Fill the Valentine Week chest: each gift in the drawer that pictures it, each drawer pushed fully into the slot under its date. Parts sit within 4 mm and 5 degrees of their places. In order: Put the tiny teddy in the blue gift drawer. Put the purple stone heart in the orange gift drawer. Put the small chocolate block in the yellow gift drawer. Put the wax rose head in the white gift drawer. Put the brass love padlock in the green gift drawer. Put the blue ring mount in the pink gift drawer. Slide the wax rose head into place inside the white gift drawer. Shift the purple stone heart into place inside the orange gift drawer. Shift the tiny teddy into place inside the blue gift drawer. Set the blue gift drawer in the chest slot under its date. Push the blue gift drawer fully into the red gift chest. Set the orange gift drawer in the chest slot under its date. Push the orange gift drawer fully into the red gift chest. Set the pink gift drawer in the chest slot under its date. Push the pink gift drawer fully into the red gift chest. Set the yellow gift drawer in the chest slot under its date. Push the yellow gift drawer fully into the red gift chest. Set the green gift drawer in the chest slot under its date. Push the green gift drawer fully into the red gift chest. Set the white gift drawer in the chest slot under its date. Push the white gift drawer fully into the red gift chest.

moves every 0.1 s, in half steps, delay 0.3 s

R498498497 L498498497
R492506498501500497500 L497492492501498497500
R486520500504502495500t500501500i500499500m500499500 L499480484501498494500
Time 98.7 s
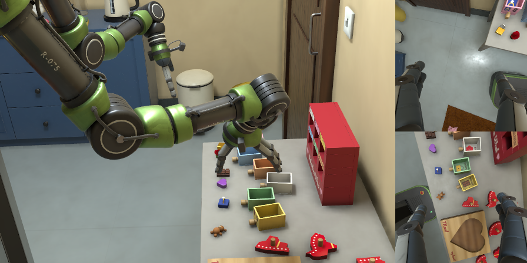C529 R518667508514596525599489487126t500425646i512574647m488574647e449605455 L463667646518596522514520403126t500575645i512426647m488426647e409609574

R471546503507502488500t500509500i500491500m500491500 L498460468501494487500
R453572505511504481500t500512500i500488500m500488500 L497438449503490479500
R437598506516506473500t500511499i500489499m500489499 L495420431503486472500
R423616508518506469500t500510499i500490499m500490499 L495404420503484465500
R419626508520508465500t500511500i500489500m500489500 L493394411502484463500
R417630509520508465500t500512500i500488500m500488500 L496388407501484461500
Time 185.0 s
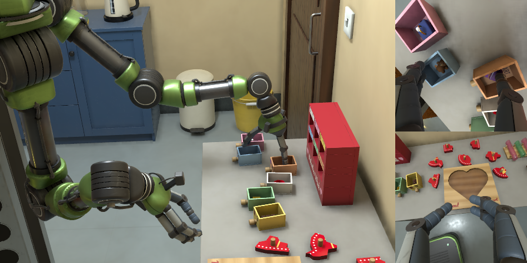C529 R484674462564576496495500400032t500475645i512524646m488524646e395676499 L539710592484598512579520442126t500575646i512426647m488426647e448652599

L500492464
hold
L497498492
hold
L497500499
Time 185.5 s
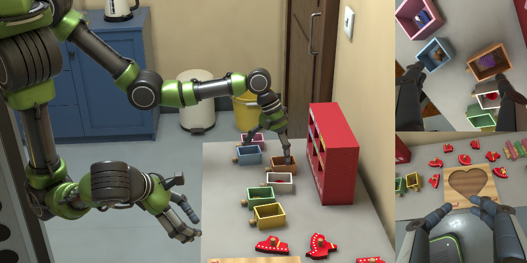C529 R484674462565576496495500400032t500475645i512524646m488524646e395676499 L540705584486598511580517442126t500575645i512426647m488426647e447652596

hold
L497498502
L492496513502502503500
L485494524504504507500
L477492542508506512500
L471490553512506514500
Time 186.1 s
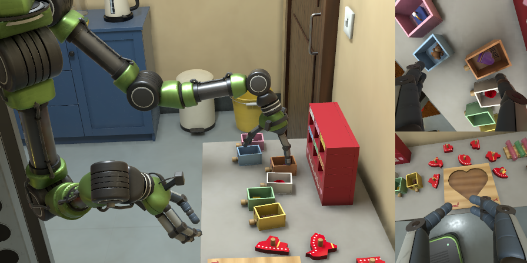C529 R484674462565576496495500400032t500475645i512524646m488524646e395676499 L540705584486599510580517442126t500575645i512426647m488426647e447652596

L472490552512506514500
L477494542509506511500
L483504525
L490516514
L494532506
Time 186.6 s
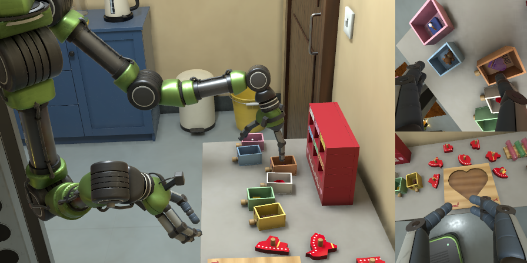C529 R484674462565576496495500400032t500475645i512524646m488524646e395676499 L535704592480597517576526440126t500575645i512426647m488426647e447652598

L497542502
L498540501
L498530501
L499518498500500500500
hold
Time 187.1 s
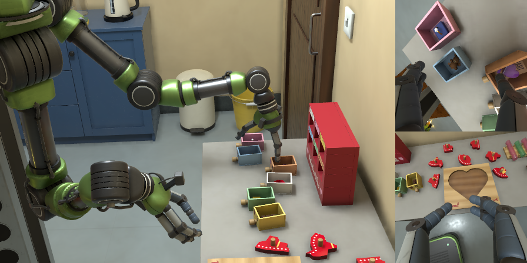C529 R484674462565576496495500400032t500475645i512524646m488524646e395676499 L534709594478596519574529440126t500575645i512426647m488426647e447653598

hold
L499498498
L498494501
L498490501
L497486502
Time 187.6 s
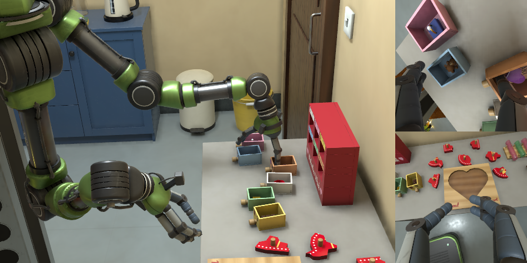C529 R484674462565576496495500400032t500475645i512524646m488524646e395676499 L534712594478596519574529440126t500575645i512426647m488426647e447653598

L497482502
L497472502
L498462501
L498460501
L499464498
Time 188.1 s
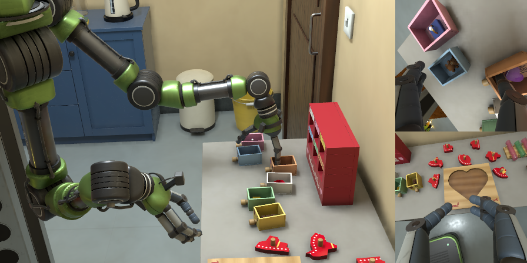C529 R484674462565576496495500400032t500475645i512524646m488524646e395676499 L534710594478596519574529440126t500575645i512426647m488426647e447653598

L502476492499500498500
L508488483495500496500
L517498467492500491500
L525506455489500488500
L526508452488500486500
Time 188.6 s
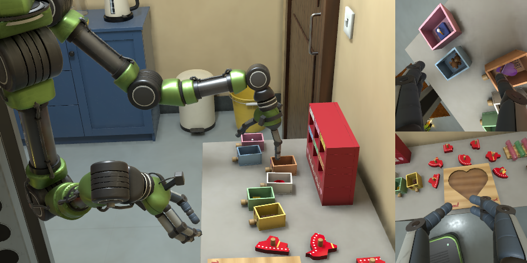C529 R484674462565576496495500400032t500475645i512524646m488524646e395676499 L534704593478596518575529440126t500575645i512426647m488426647e447652598

L522508457489500488500
L514504471
hold
L503498493498500497500
hold
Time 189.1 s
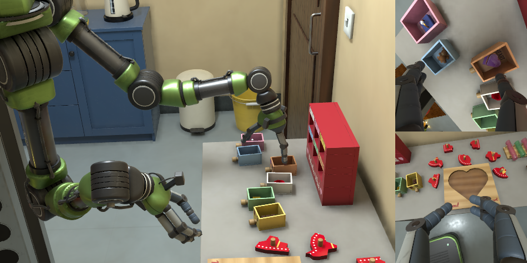C529 R484674462565576496495500400032t500475645i512524646m488524646e395676499 L539705586484598513576520438126t500575645i512426647m488426647e448652597

hold
hold
L498492504498498497500
L494486506497498495500
L493484512492494488500
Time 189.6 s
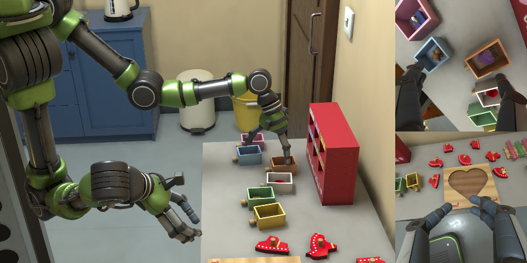C529 R484674462565576496495500400032t500475645i512524646m488524646e395676499 L540705584487598511577517438126t500575645i512426647m488426647e448652596

L491486518488490482500
L489490524482486473500
L487492528477484469500
L488494529477482465500
L488494529477482465500
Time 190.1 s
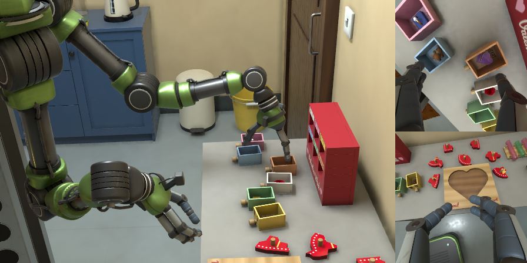C529 R484674462564576496495500400032t500475645i512524646m488524646e395676499 L539703586495600505580507441126t500575645i512426647m488426647e442656598

L489494527480484466500
L489494524483486471500
L489498517487490477500
L493502512491492487500
L496504505
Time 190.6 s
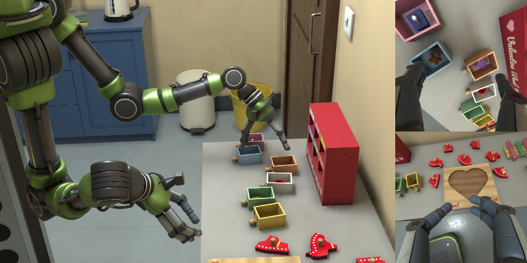C529 R484674462565576496495500400032t500475645i512524646m488524646e395676499 L538702591517598491585481451126t500575645i512426647m488426647e429665602

L497504502498498497500
hold
hold
L498498501
hold
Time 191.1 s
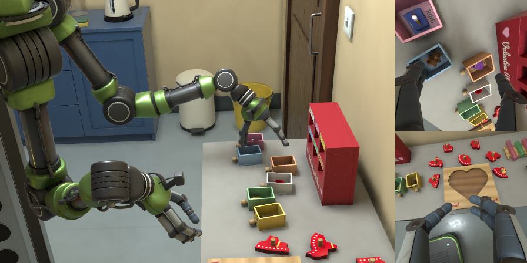C529 R484674462564576496495500400032t500475645i512524646m488524646e395676499 L537703592523597488585474455126t500575645i512426647m488426647e424667603

L500498500
L511500498
L522502497
L528504496500502500500
L528506496
L519516497
L511526498
